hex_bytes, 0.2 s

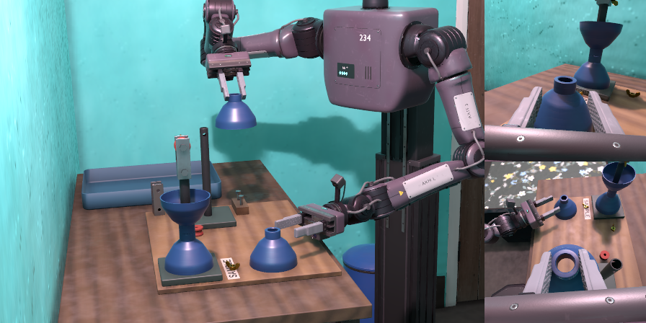R -31 344 1940, 17 69 -70, -97 0 -23, 33. L 86 600 1639, -80 -2 -60, -60 0 80, 58. Base. Camera 683, -1 26 97, 100 3 0

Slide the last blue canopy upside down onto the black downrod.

9059EE7587A17FF854CB57F980280080080080079B800800800
